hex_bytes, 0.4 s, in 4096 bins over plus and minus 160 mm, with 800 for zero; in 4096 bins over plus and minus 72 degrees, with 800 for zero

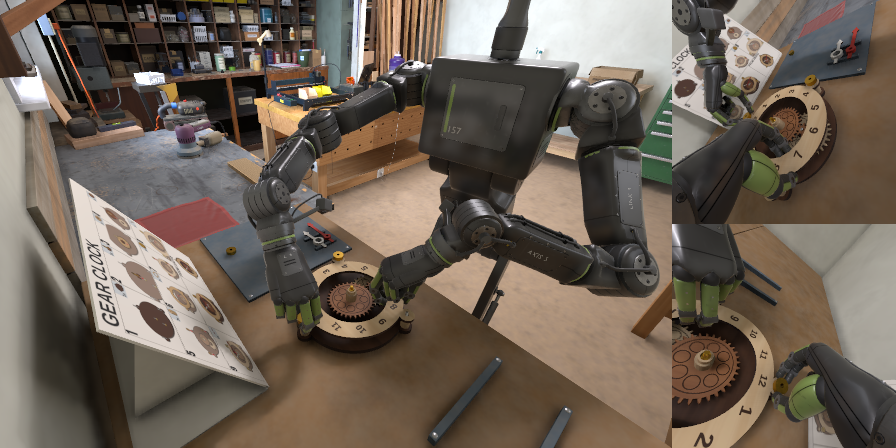R -52 456 391, 0 100 0, 46 -1 -89, 19, tips 15 31 123, 24 65 125, 6 65 124, -10 40 65, -21 39 59. L 127 467 449, -2 100 0, 100 2 -6, 26, tips 16 -26 125, 23 -67 125, 6 -68 125, -10 -43 56, -22 -42 51. Base. Camera 1362, 1 54 84, 100 -2 0

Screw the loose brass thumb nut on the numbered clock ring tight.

8038007FA800800800F908078417E77FA7D37F38007D97F78008007DC8057FF7DD800800800800800800E2F800800800800800800800800800800800800800800800800800800
